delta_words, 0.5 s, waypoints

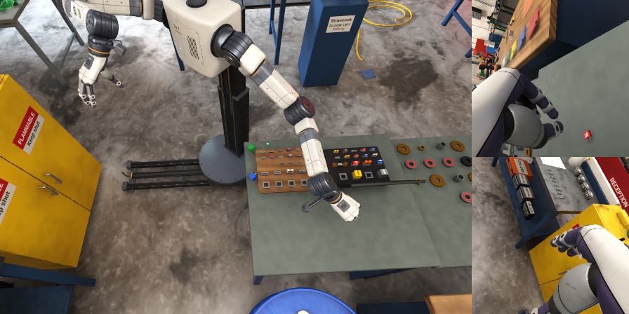R -471 639 633, 0 100 0, -67 0 -74, 96, tips 15 -12 123, 21 106 124, 4 106 125, -13 107 122, -28 104 102. L 394 999 317, 41 89 21, -59 8 80, 0, tips 15 -37 125, 16 -56 125, 7 -43 74, -10 -40 66, -21 -39 59. Base. Camera 2019, -3 86 50, 100 4 0

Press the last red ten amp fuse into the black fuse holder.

R right 0 L right 69 down 82 away 35 tipaway 10 cw 9 tipright 8t500499500i500500500r500500500l500500500 B500500500
